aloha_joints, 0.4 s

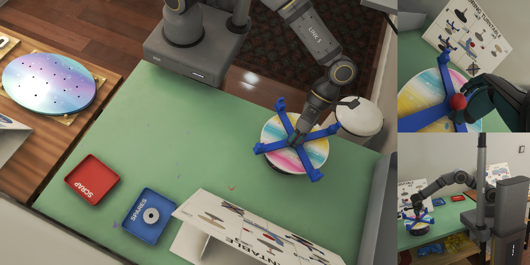R joints -77 48 0 72 -40 67 110, 280 476 113, 0 0 -100, 97 -26 0, 44, tips 13 11 105, 18 67 105, 3 67 105. Torso joints 577. Base. Camera 759 361 851, -44 -18 -88, -42 91 3
[-1.343, 0.838, -0.008, 1.257, -0.699, 1.169, 1.926, 0.54, 0.013, 0.011, 0.105, 0.018, 0.067, 0.105, 0.003, 0.067, 0.105, 0.577, 0.000, 0.000, 0.000]

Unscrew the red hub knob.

[-1.340, 1.159, -0.045, 0.689, -0.490, 1.663, 2.194, 0.54, 0.013, 0.011, 0.105, 0.018, 0.067, 0.105, 0.003, 0.067, 0.105, 0.578, 0.000, 0.000, 0.000]
